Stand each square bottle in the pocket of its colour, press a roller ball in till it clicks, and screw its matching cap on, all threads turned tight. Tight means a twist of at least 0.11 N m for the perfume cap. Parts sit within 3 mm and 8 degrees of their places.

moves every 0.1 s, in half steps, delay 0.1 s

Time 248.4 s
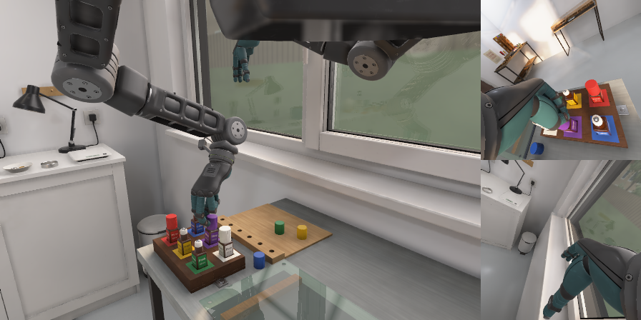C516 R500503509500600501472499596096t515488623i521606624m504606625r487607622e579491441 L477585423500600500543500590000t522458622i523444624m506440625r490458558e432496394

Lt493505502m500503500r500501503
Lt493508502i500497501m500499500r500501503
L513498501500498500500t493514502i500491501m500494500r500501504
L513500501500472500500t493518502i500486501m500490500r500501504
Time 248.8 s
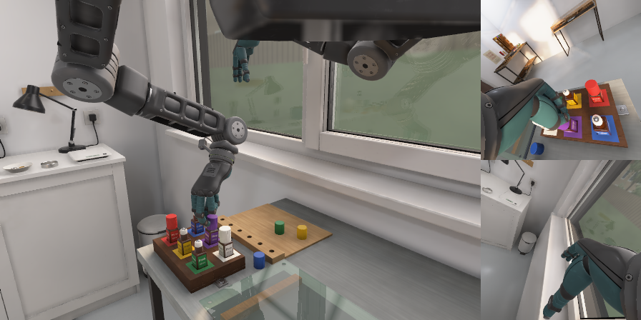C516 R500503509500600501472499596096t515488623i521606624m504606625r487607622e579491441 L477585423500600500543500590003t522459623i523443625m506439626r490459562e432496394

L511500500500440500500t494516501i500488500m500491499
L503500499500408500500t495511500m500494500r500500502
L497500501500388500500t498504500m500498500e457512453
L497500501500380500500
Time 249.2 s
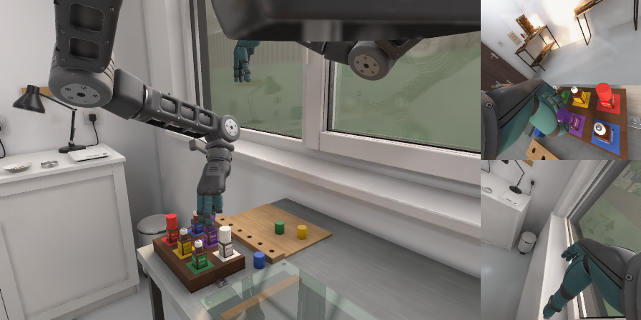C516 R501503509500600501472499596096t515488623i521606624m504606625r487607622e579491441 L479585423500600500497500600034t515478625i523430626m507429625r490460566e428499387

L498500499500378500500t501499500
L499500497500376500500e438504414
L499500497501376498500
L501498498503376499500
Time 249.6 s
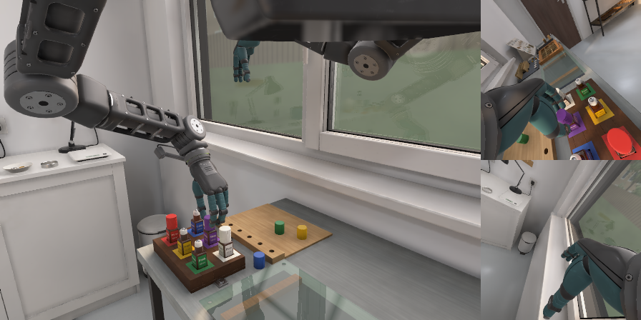C516 R501503509500600501472499596096t515488623i521606624m504606625r487607622e580491441 L479585423499600500421500562034t515478625i523429626m507429626r490460566e416500371

L502500496500378500500e446488404
L502500496501388498500
L503498499503400499500e472492424
L504498500503408499500e493516416
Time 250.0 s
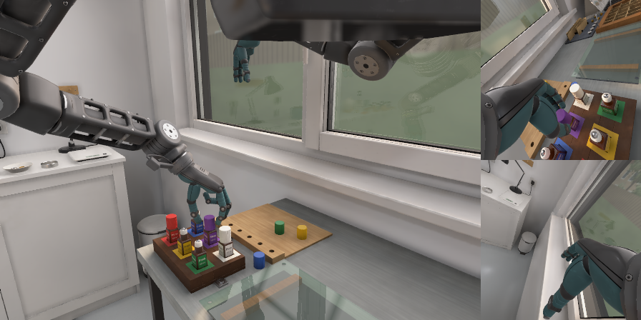C516 R500503509500600501472499596096t515488623i521606624m504606625r487607622e579491441 L478585422500600500401500484034t515478624i523429626m507429626r490460566e407498354

L505500498501414498500e513538410
L503502497501418498500e525544413
L503500499502420501500
L504500500502414501500
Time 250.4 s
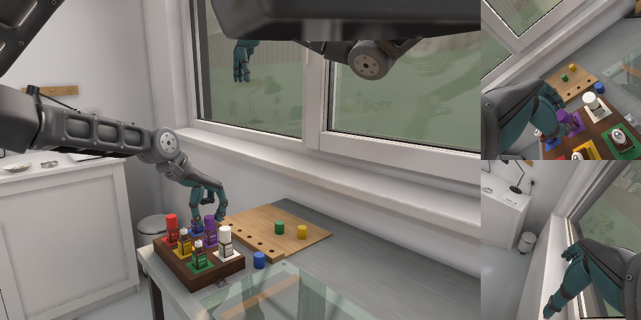C516 R501503509500600500472499596096t515488623i521606624m504606625r487607622e580491441 L479585422501600499428500431034t515478624i523429626m507429626r490460566e411506337

L506500501502408501500
L504500500501398503500
L502500501501388503500
L502500501499378502500
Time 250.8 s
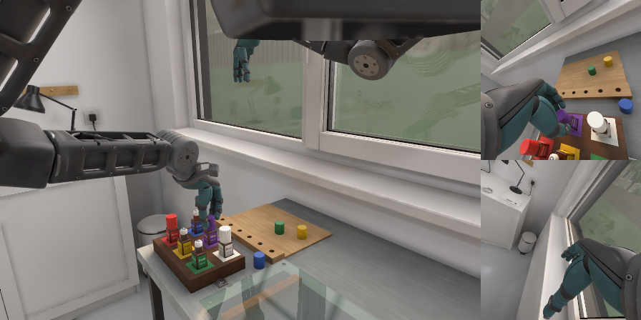C516 R500503509500600500472499596096t515488623i521606624m504606625r487607622e580491441 L479585422501600500487500401034t515478624i523429626m507429626r490460566e430521321

L502502501499374502500
L502500501499386502500
L502498501500408504500e612532523
L500498500498438504500e551516533
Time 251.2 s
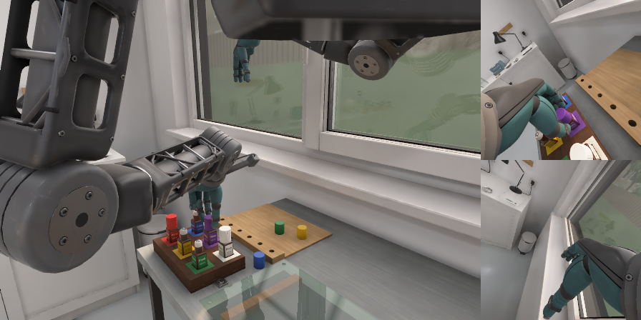C516 R501503509500600500472500596096t515488623i521606624m504606625r487607622e579491441 L479585422502600500557499418034t515478624i523429626m507429626r490460566e457530317

L499498502499470502500
hold
L503502499499500502500
hold
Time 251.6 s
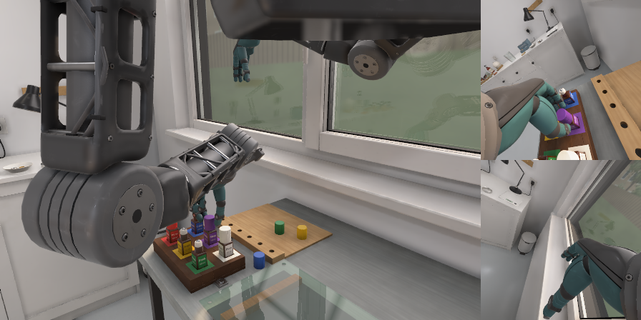C516 R501503509500600501472499596096t515488623i521606624m504606625r487607622e579491441 L479585422501600500578499437034t515478624i523429626m507429626r490460566e464532321

hold
hold
hold
L499498502t500495500i500506500m500506500
L498498504
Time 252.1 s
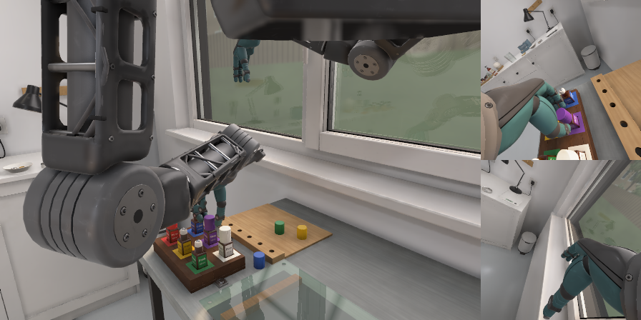C516 R501503509500600501472499596096t515488623i521606624m504606625r487607622e579491441 L479585422500600500578500437033t515478624i523429626m507429626r490460566e464532321

Lt500495500i500506500m500506500
L499500502500502500500t500495500i500504500m500504500
L500500500500522500500t500499500i500501500m500501500
L500500500500550500500t502480494i499510497m499510496r500500498e430486485
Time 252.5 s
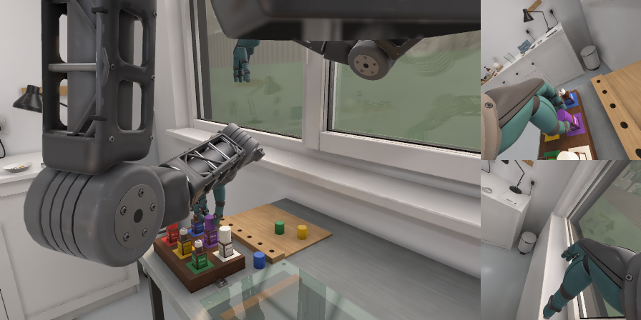C516 R501503509500600501472499596096t515488623i521606624m504606625r487607622e579491441 L479585423500600500577500436021t515472625i524436626m507436626r490460566e464532322

L498502499500580500500t504463482i497519492m499519490r500500497
L497500501501602498500t505458477i497522490m499522488
L499500502501612498500t503463481i497520491m499519490r500500497e346440513
L500500500501614498500t503463482i497521492m498521490r500500497
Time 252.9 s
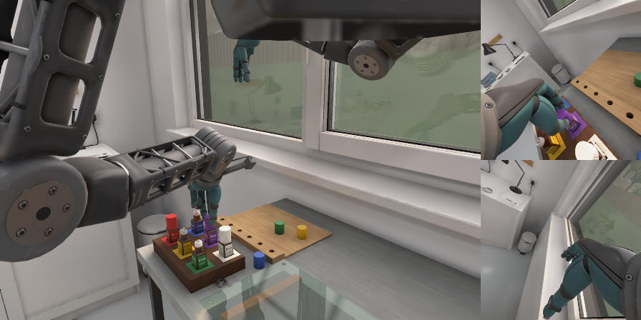C516 R501503509500600501472499596096t515488623i521606624m504606625r487607622e580491441 L479585423500600500517500402017t516469623i525438625m509437625r490460563e437524321

L501498498501612498500t503466484i496518493m497519491
L501500498499606497500t503471488i497515495m498516493r500500497
L498500499499596497500t502479493i497511497m497512495
L497500501498586499500t502486496i498508498m498509497r500499497
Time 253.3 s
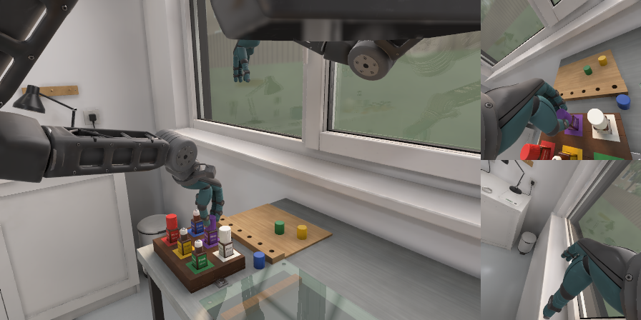C516 R500503509500600501472499596096t515488623i521606624m504606625r487607622e579491441 L479585422500600500446500416017t515469624i524438625m506437625r490460559e413508334

L497500501498580499500t501491498i498506499m500506498r500499497
L497500501499580497500t500493498i499504498m500505498
L497500501499580497500t500494499i499503499m500504499r500499499e486468571
L500500500500582500500t500492498i499504499r500498499
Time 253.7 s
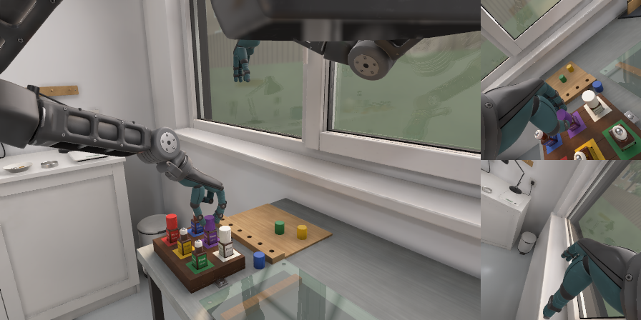C516 R501503509500600501472499596096t515488623i521606624m504606625r487607622e579491441 L479585422500600501409500458019t516471624i524438625m506437625r490459557e407499349

L502500501500592500500t500486496i499507498m500506497r500499500
L502500501498604499500t501478493i498511497m500510496
L501500503498612499500i498511496
L501500503500616500500t501477492i498512496m499511496
